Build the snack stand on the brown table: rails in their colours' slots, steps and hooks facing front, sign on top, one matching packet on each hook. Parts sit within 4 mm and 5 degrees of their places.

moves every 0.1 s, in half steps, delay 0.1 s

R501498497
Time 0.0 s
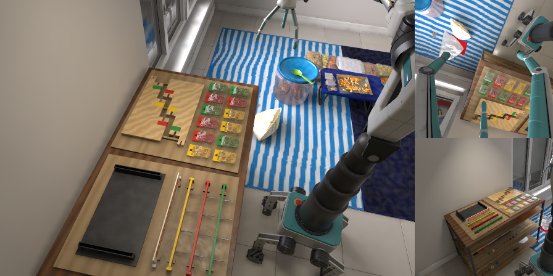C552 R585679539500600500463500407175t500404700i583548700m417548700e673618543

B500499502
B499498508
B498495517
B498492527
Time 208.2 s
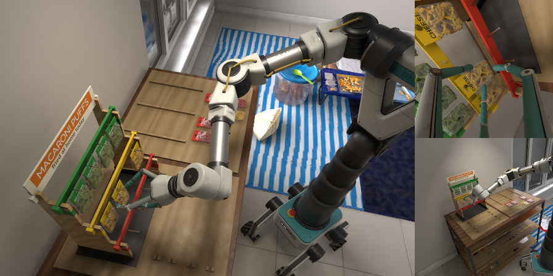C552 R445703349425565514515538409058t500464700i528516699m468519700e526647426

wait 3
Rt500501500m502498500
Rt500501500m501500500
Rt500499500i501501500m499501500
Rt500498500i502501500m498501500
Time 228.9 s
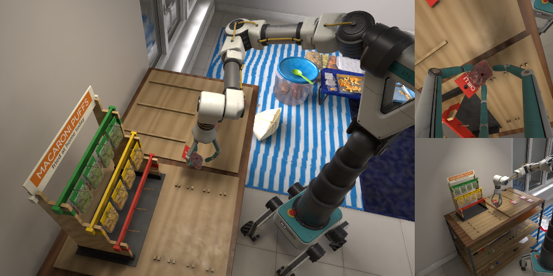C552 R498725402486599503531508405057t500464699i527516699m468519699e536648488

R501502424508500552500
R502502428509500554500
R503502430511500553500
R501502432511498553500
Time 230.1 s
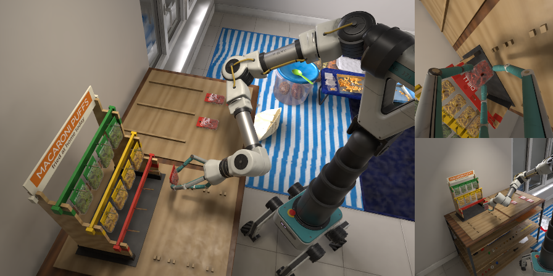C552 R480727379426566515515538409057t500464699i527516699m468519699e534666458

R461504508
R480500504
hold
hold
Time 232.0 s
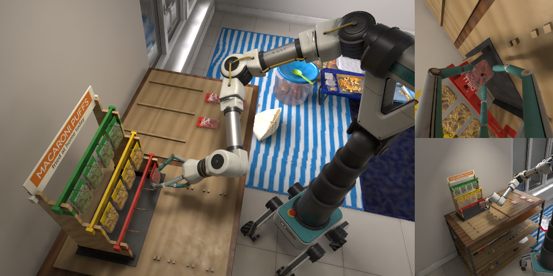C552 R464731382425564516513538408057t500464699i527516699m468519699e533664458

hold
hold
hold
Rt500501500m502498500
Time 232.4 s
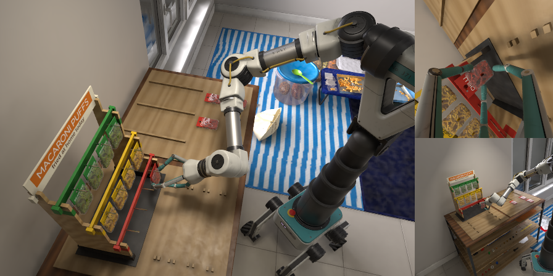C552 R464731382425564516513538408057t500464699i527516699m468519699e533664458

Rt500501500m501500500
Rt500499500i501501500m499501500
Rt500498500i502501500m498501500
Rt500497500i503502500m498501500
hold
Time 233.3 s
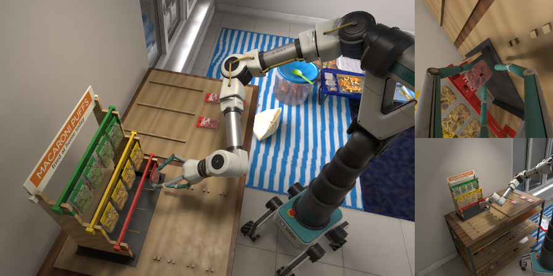C552 R464731382425564516513538408065t500460699i533519699m466520699e533664458

hold
R514488498
R527478493
R551462490
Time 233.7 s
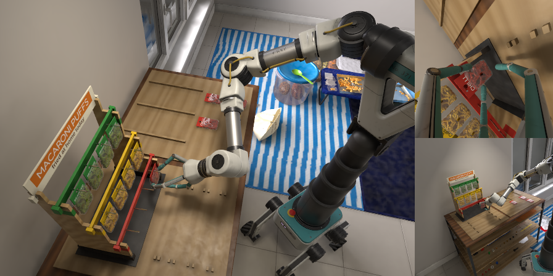C552 R465731382425564516513538408065t500460699i533519699m466520699e533664458

R577454484499500498500
R604464483499498496500e503504503
R623482483499496492500t500497500i504502500m497502500e506510504
R625498502498496480500t500496500i505503500m496502500e509508522
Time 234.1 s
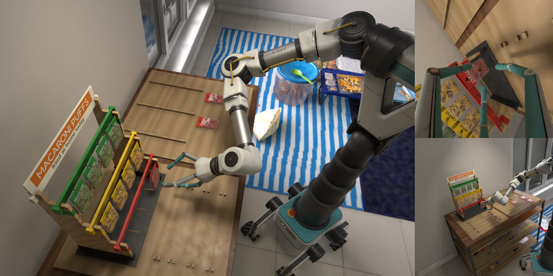C552 R477725380426565515514537408066t500460699i533519699m466519699e533664458

R612502523495498470500e508500544
R581498548493500460500m498501500
R550494564492500454500
R526490576490500451500
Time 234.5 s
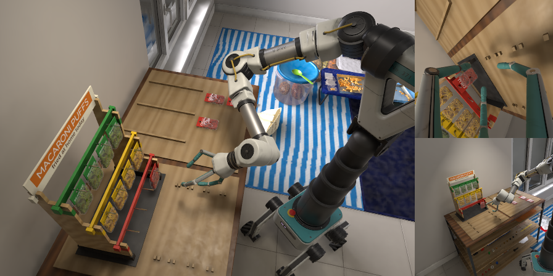C552 R494726383437576512521532408074t500457699i538522699m462521699e534664463

R515488579490500449500
R510488583490500449500
R510486583490500449500
R509488587490502449500
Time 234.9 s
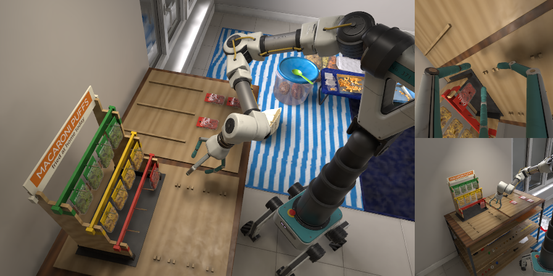C552 R497726396460591508528520406075t500457699i538522699m462522699e535657479

R510486589488502449500
R509488594488502451500
R510488598488502451500
R510490602490500451500
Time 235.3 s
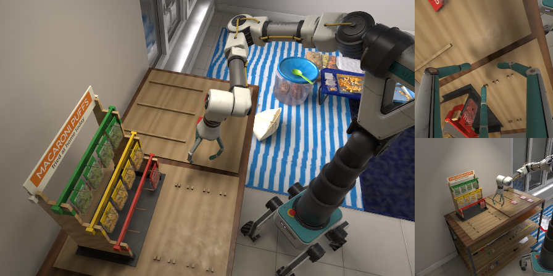C552 R500726410486599502531507405075t500457699i538522699m462522699e538646493

R512490608490500449500
R513490611490500449500
R515490619490502449500
R518490627488502449500
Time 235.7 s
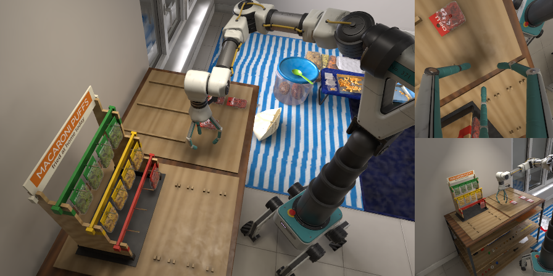C552 R503725426513599497531493405075t500457699i538522699m462522699e543637504

R518490635488502451500
R520490641489500453500
R520494641492500456500
R523508636493500460500
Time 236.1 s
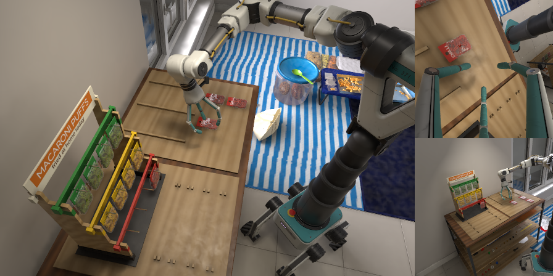C552 R507723447538592491527480406075t500457699i538522699m462522699e547631510

R521526624493500466500
R517556593496500476500
R513576561497500484500
R510580530
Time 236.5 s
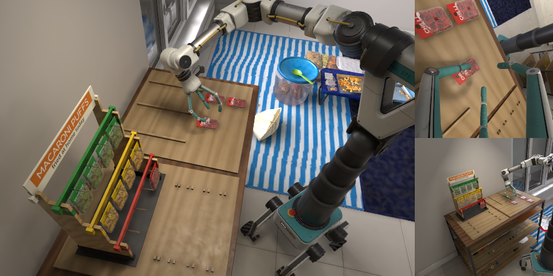C552 R511728465554583487522472407075t500457699i538522699m462522699e549631512

R504566513e486530477
R504542505
hold
hold
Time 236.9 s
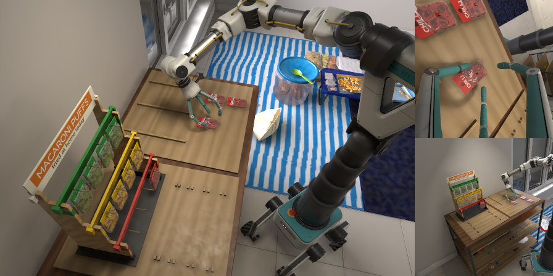C552 R511738468556582487521471407075t500457699i538522699m462522699e547635509

hold
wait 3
R503512497
R503526497502500499500t500502500i498499500m503499500
R503538497t500505500i493496500m504498500
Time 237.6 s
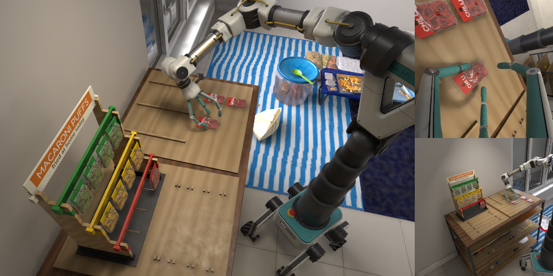C552 R511739468556582487522471407075t500457699i538522699m462522699e547636509

R502538499i496498500m504498500
R504528499t500505500i496498500m504498500
Rt500504500i496498500m504498500
Rt500500501i500500501m501500500
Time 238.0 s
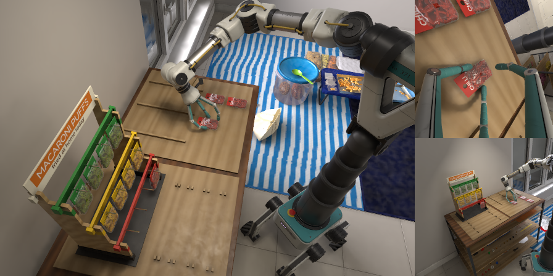C552 R511745468556582488521472407065t500462699i533520699m466520699e546639507

Rt500502500i498498500m503497500
hold
Rt500504499i497498499m503496499
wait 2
R502482499m502496500
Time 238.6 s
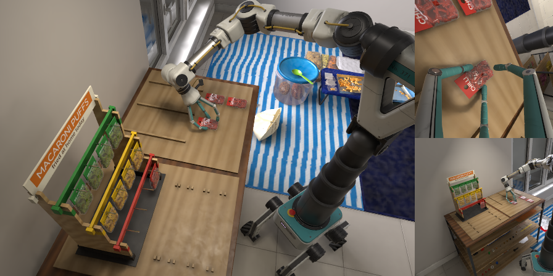C552 R511746468556582488521472407059t500463699i529517699m468520699e546639507

R502462499
R501426496
R502396487501500502500
R497388457500500506500
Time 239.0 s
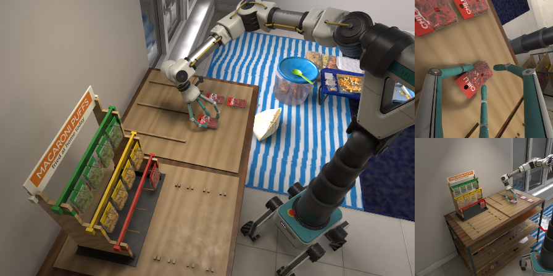C552 R511740468556582488522472407059t500463699i529517699m467519700e546637508

R492400425502500512500
R486432391503500516500
R483462369504500520500
R481484357505500522500
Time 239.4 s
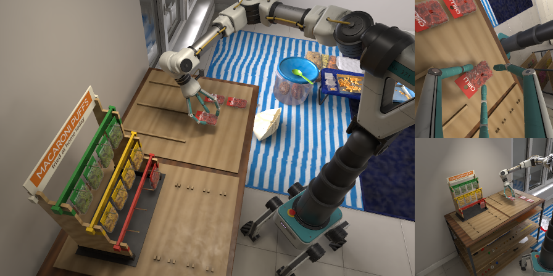C552 R509726456551586489523474406059t500463699i529517699m467519700e547632510

R480492353504500526500
R481496351505500528500e463530445
R481496351505500530500
R483496350506500532500
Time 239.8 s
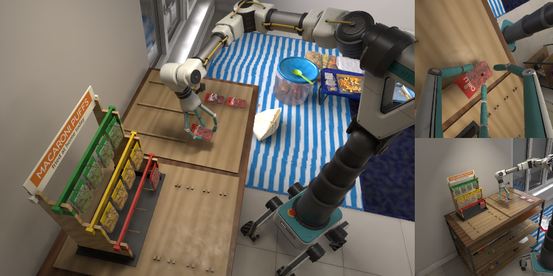C552 R505725434539592492527481406059t500463699i529517699m467519700e542637503

R483498350507500534500
R484498352505500536500
R484498352506500538500
R484498352507498540500
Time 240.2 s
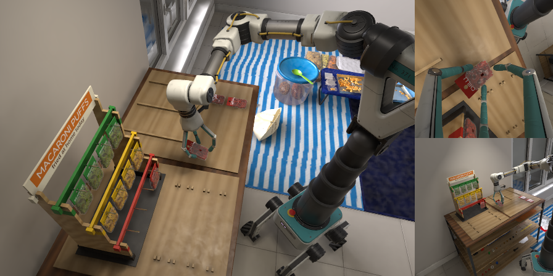C552 R501726411522597496529489405059t500463699i529517699m467519700e536642492

R486498351507498540500
R485498349507498542500
R486500351508500544500
R486500351509500548500e478532373
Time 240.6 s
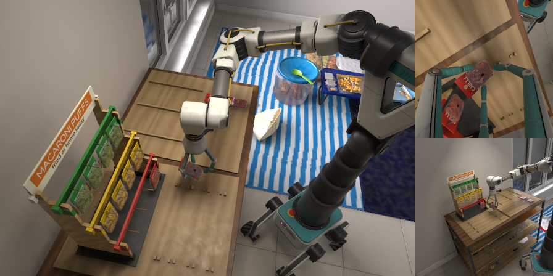C552 R496726388501600500532500405059t500463699i529517699m467519700e531649475

R486500351510500549500
R486500353510498549500
R488500353508498552500
R488502359508498552500
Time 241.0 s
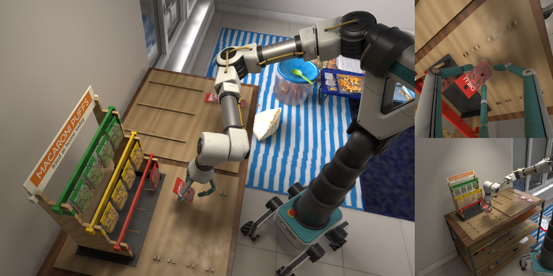C552 R492727365476597505530513406059t500463699i529517699m467519700e528654454

R489504361508498552500
R489504367510498551500
R487504370510498551500
R481504376510498551500
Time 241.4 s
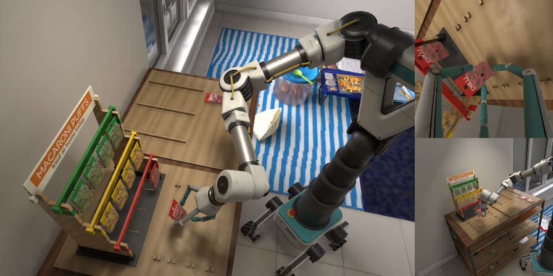C552 R488727344451586510526525407059t500463699i529517699m467519700e530658431

R469506386508498550500e549504364
R449508414507498542500
R428508446505496534500
R415506477503496522500
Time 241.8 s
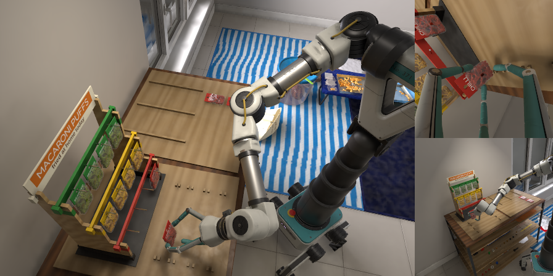C552 R481728327431571514519536408059t500463699i529517699m467519700e537659409

R413506499502496514500
R425504509
R440504511501498504500
R463502508
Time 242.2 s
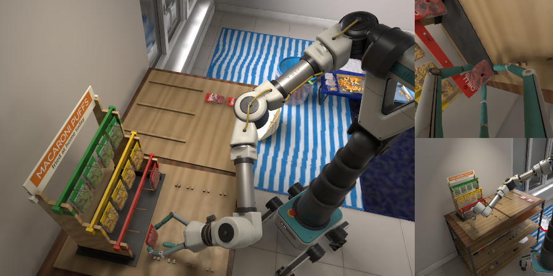C552 R467729326425565514517539409059t500463699i529517699m467519700e540659403

R482500504499498503500
hold
hold
hold
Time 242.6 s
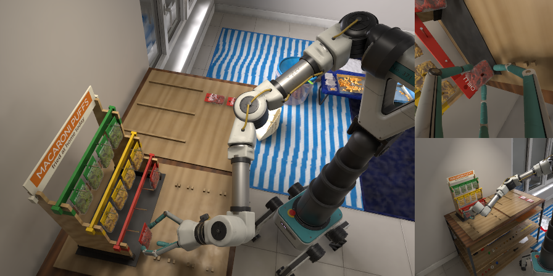C552 R463729327425564513517539409059t500463699i529517699m467519700e540659403

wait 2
R495498504
R487500506502498499500
R476502510
R467504509
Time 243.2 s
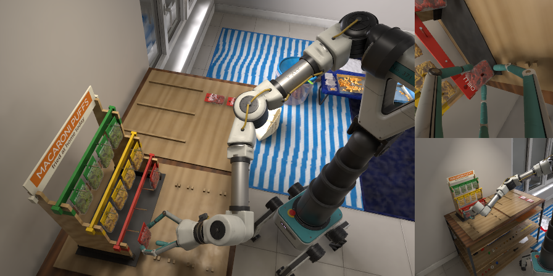C552 R462729327425564513518539410059t500463699i529517699m467519700e539659403

R461504510499500498500
R463504508
R472506505
R484508503
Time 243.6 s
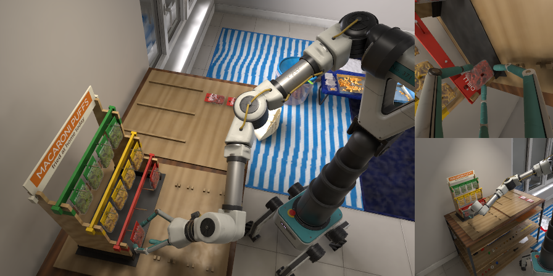C552 R456731329425565513518539410059t500463699i529517699m467519700e540658403

hold
hold
hold
hold
hold
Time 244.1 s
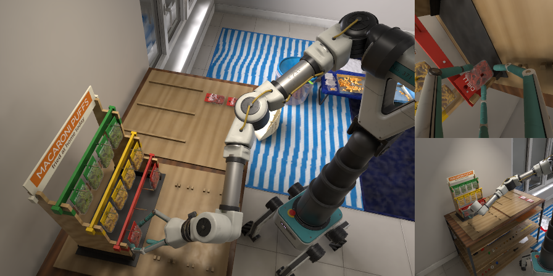C552 R454732329425565512518539410059t500463699i529517699m467519700e540659402

hold
Rm504498499
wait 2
Rt500501500m502499500
Rt500501500m499500500
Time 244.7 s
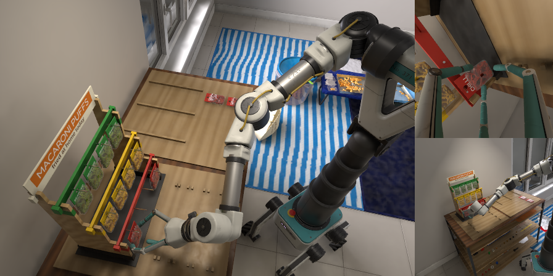C552 R454732329425565512518539410059t500463699i529517699m467519699e540659402

Rt500499500i501501500
Rt500498500i502501500m498501500
hold
hold
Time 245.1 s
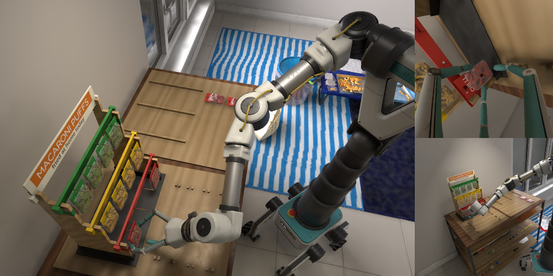C552 R454732329425565512518539410063t500462699i530517699m465520699e540659402

Ri503501500
Ri503502501m501500500
hold
hold
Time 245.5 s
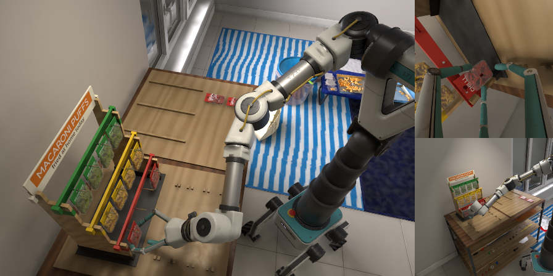C552 R454732329425565512519538410065t500461699i533519699m465520699e540659402

R512486498
R528476495
R554460491e483486518
R580454487
